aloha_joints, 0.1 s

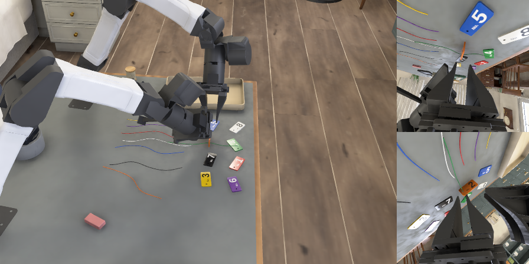R joints 41 34 87 15 83 45, 446 96 51, 45 53 -72, -12 83 54, 14. L joints 8 30 84 54 52 -71, 482 168 61, 9 -63 -77, 99 13 1, 25. Camera 639 -766 795, -16 75 -64, 98 21 1
[0.138, 0.516, 1.462, 0.942, 0.907, -1.234, 0.33, 0.707, 0.597, 1.524, 0.260, 1.457, 0.778, 0.19]

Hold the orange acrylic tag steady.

[0.147, 0.530, 1.524, 0.860, 0.906, -1.215, 0.33, 0.708, 0.649, 1.497, 0.243, 1.450, 0.791, 0.19]
